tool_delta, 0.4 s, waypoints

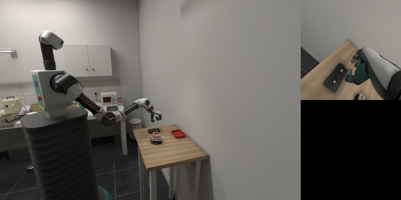R 43 494 1140, 3 100 1, 89 -3 46, 10, tips 17 29 107, 18 65 108, 6 43 74, -10 40 66, -21 39 60. Base. Camera 1441, -1 25 97, 100 2 0

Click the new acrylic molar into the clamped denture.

R501500514500500500495t501505498i501494498m500501499r500501499l501500499 B500500500
